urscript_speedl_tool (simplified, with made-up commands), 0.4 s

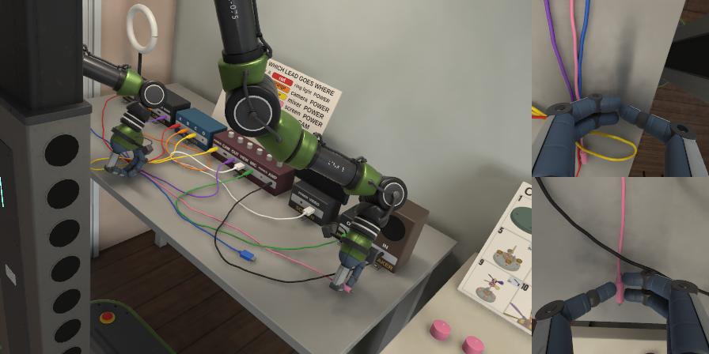R 304 723 805, 0 100 0, 56 0 83, 6, tips 0 -13 128, 12 10 130, -12 11 130. L -251 727 1129, 0 100 0, -62 0 -78, 0, tips 0 7 128, 12 -7 130, -12 -8 130. Base. Camera 742, 9 50 86, 98 -18 0

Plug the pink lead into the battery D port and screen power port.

right: speedl(in_tool([0.000, 0.000, 0.000, 0.00, 0.00, 0.00]), a=5)
right: rq_move(255)
right: set_thumb([0.000, 0.000, 0.000])
right: set_index([0.000, 0.000, 0.000])
right: set_middle([0.000, 0.000, 0.000])
left: speedl(in_tool([-0.140, -0.061, -0.078, 0.06, 0.01, -0.04]), a=5)
left: rq_move(221)
left: set_thumb([0.000, 0.009, 0.001])
left: set_index([0.000, -0.008, 0.001])
left: set_middle([0.000, -0.007, 0.000])
set_base([0.000, 0.000, 0.000])
